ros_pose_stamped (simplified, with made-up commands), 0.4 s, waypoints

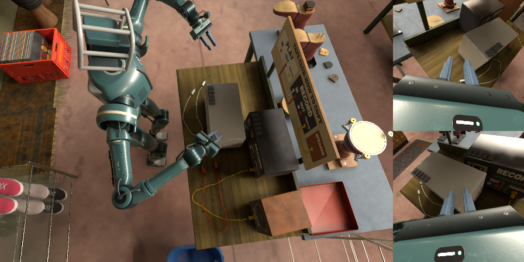R 480 -253 247, 53 63 -57, 77 -64 0, 21. L 462 230 270, 60 -55 -58, -68 -74 0, 26. Base. Camera 385 -591 1215, 0 35 -94, 100 1 0
right_pose: {position: {x: 0.4798, y: -0.2528, z: 0.2473}, orientation: {x: -0.802, y: -0.372, z: -0.422, w: 0.198}}
right_gripper: {position: 0.0205}
left_pose: {position: {x: 0.4623, y: 0.2300, z: 0.2698}, orientation: {x: 0.827, y: -0.322, z: 0.429, w: 0.165}}
left_gripper: {position: 0.0263}
base: {forward: 0.0000, left: 0.0000, turn_left: 0.000}

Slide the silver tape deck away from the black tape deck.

right_pose: {position: {x: 0.5061, y: -0.2949, z: 0.1716}, orientation: {x: -0.719, y: -0.520, z: -0.370, w: 0.274}}
right_gripper: {position: 0.0729}
left_pose: {position: {x: 0.4627, y: 0.2299, z: 0.2696}, orientation: {x: 0.827, y: -0.322, z: 0.429, w: 0.165}}
base: {forward: 0.0000, left: -0.0001, turn_left: 0.000}
